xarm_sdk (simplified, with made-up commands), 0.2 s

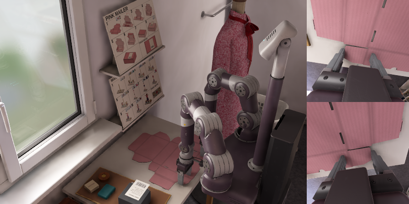R 292 -243 766, 1 -2 -100, -1 -100 2, 74. L 293 16 766, 0 2 -100, 0 -100 -2, 74. Base. Camera -304 1244 2151, 45 -70 -55, -84 -54 0
right.set_servo_cartesian([291.7, -243.0, 765.8, 179.1, -0.3, -0.5])
right.set_gripper_position(669)
left.set_servo_cartesian([292.9, 16.2, 766.0, -178.9, 0.2, -0.2])
left.set_gripper_position(669)
base.move(0.0, 0.0, 0.0)

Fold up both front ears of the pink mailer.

right.set_servo_cartesian([294.2, -238.3, 777.5, 181.4, 0.0, -0.5])
right.set_gripper_position(651)
left.set_servo_cartesian([296.7, 8.5, 778.0, -181.1, 0.1, -0.2])
left.set_gripper_position(651)
base.move(-0.1, -0.1, 0.0)
